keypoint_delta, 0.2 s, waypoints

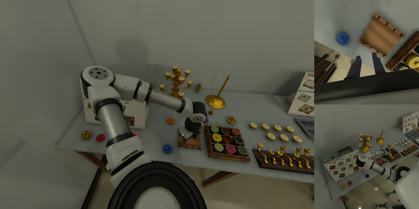R 160 579 278, 2 100 -1, 79 -1 61, 30. Base. Head 0 48. Camera 697, 0 74 67, 100 0 0

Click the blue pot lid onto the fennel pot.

R445503491498499501498500501 E501501
